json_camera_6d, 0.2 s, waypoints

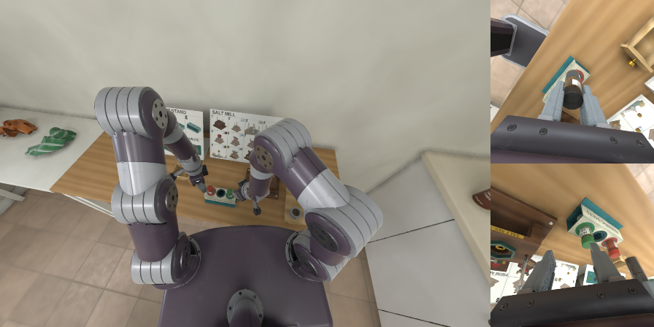R -21 127 770, -29 16 94, -81 48 -33, 58. L -201 91 747, -1 56 83, -32 -78 53, 29. Base. Camera 855, 0 -57 -82
{"right": {"position": [-0.021, 0.127, 0.770], "rotation": [0.505, 0.863, 0.007, -0.813, 0.479, -0.332], "gripper": 0.058}, "left": {"position": [-0.201, 0.091, 0.747], "rotation": [-0.947, 0.262, -0.187, -0.321, -0.784, 0.531], "gripper": 0.029}, "base": [0.000, 0.000, 0.000]}

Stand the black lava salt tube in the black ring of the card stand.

{"right": {"position": [0.012, 0.121, 0.756], "rotation": [0.455, 0.891, -0.013, -0.852, 0.430, -0.299], "gripper": 0.058}, "left": {"position": [-0.150, 0.088, 0.751], "rotation": [-0.960, 0.232, -0.156, -0.280, -0.793, 0.542], "gripper": 0.015}, "base": [0.000, 0.000, 0.000]}
